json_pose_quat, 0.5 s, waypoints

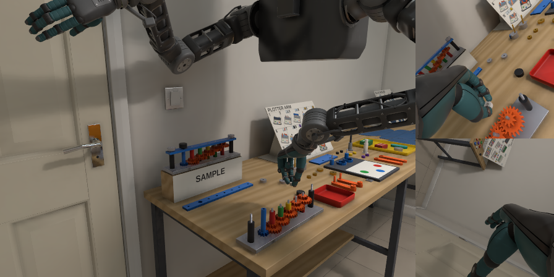R 745 -135 534, 53 -72 -44, 75 64 -15, 96, tips 15 -12 123, 21 106 124, 4 106 125, -13 107 122. L 182 95 107, 1 -1 -100, 34 94 0, 7, tips 15 -35 124, 24 -58 125, 7 -57 124, -10 -42 58. Base. Camera 923 579 451, -62 -75 -23, -77 64 -2
{"right": {"position": [0.745, -0.135, 0.534], "rotation": [0.449, 0.319, 0.787, -0.277], "gripper": 0.096, "thumb": [0.015, -0.012, 0.123], "index": [0.021, 0.106, 0.124], "middle": [0.004, 0.106, 0.125], "ring": [-0.013, 0.107, 0.122]}, "left": {"position": [0.182, 0.095, 0.107], "rotation": [0.004, 0.172, 0.985, -0.002], "gripper": 0.007, "thumb": [0.015, -0.035, 0.124], "index": [0.024, -0.058, 0.125], "middle": [0.007, -0.057, 0.124], "ring": [-0.010, -0.042, 0.058]}, "base": [0.000, 0.000, 0.000]}

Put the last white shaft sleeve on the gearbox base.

{"left": {"position": [0.213, 0.127, 0.098], "rotation": [0.004, 0.172, 0.985, -0.001], "gripper": 0.000, "thumb": [0.017, -0.042, 0.122], "index": [0.023, -0.053, 0.123], "ring": [-0.010, -0.042, 0.059]}}
